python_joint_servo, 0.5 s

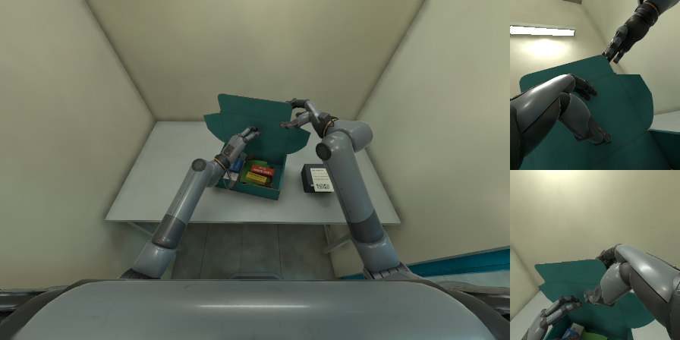R joints 7 20 -12 126 29 -52 56, 592 -99 321, 32 79 -52, 94 -23 24, 51, tips 17 21 124, 27 89 125, 6 87 125, -13 40 66. L joints 4 13 -16 104 99 -23 -73, 597 1 191, 59 -67 -44, -40 23 -89, 80, tips 17 1 123, 28 -95 125, 6 -96 124, -13 -40 67. Torso joints 753. Base. Head 0 54. Camera 123 0 678, 58 0 -81, 0 -100 0
right.servo_j([0.127, 0.344, -0.214, 2.198, 0.504, -0.899, 0.984])
right.gripper.move(0.051)
right.move_thumb(0.017, 0.021, 0.124)
right.move_index(0.027, 0.089, 0.125)
right.move_middle(0.006, 0.087, 0.125)
right.move_ring(-0.013, 0.040, 0.066)
left.servo_j([0.062, 0.223, -0.288, 1.811, 1.730, -0.400, -1.273])
left.gripper.move(0.080)
left.move_thumb(0.017, 0.001, 0.123)
left.move_index(0.028, -0.095, 0.125)
left.move_middle(0.006, -0.096, 0.124)
left.move_ring(-0.013, -0.040, 0.067)
torso.move(0.753)
base.move(0.000, 0.000, 0.000)
head.move(0.001, 0.949)

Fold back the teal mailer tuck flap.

right.gripper.move(0.046)
right.move_thumb(0.017, 0.023, 0.124)
right.move_index(0.027, 0.091, 0.125)
right.move_middle(0.006, 0.080, 0.125)
left.move_index(0.028, -0.094, 0.124)
